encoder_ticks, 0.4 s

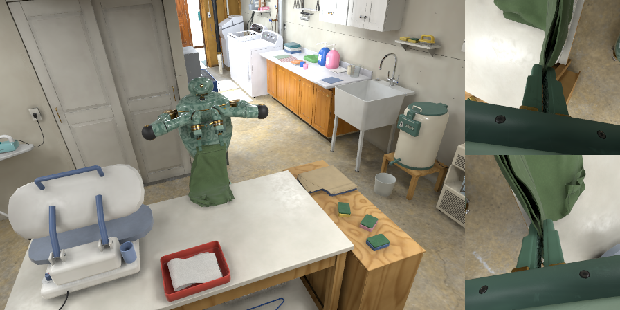R joints 105 29 -79 134 126 -128 58, 380 -87 253, 42 0 -91, 91 -1 42, 5. L joints 108 22 -82 132 127 -126 63, 366 55 251, 42 1 -91, -91 0 -42, 4. Torso joints 341. Base. Camera 2029 -193 1162, -85 16 -51, 23 97 -8
3241,2379,1145,3573,3485,597,2713,5,3280,2296,1110,3552,3489,619,2766,4,341,0,0,2048

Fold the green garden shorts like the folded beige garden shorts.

3242,2379,1145,3573,3487,597,2712,0,3280,2296,1111,3552,3490,620,2766,0,341,20,0,2048
